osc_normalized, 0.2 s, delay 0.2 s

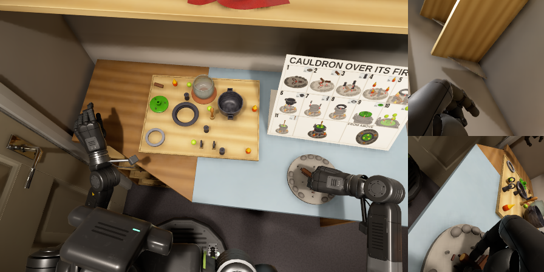R 304 -503 41, 23 -5 -97, 21 98 0, 2, tips 16 34 124, 16 58 126, 7 44 66, -10 42 59, -21 40 54. L 521 213 154, 94 26 -24, -23 -9 -97, 22, tips 15 -21 124, 15 -72 125, 7 -43 74, -10 -40 66, -22 -39 60. Base. Camera 120 -179 927, 37 4 -93, 1 -100 -4

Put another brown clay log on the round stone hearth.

[0.002, 0.000, -0.017, 0.001, -0.001, 0.015, 0.99, 0.000, 0.000, 0.000, 0.000, 0.000, 0.000, 0.000, 0.000, 0.000, 0.000, 0.000, 0.000, 0.000, 0.000, 0.000, 0.000, 0.000, 0.000, 0.000, 0.000, 0.000, 0.53, 0.000, 0.000, 0.000, 0.000, 0.000, 0.000, 0.000, 0.000, 0.000, 0.000, 0.000, 0.000, 0.000, 0.000, 0.000, 0.000, 0.000, 0.000]
